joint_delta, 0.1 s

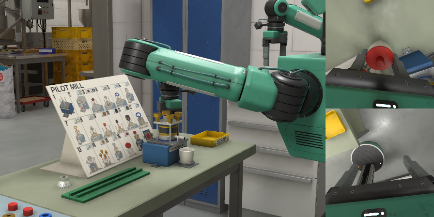R joints 123 60 -85 118 122 -110 65, 417 -285 304, 0 0 -100, 0 -100 0, 110. L joints 108 36 -110 103 102 -78 -52, 572 151 68, -1 0 -100, -90 44 0, 59. Torso joints 577. Camera -549 1366 440, 68 -71 -17, -72 -69 0

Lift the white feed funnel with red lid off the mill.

L493500498499493505501490
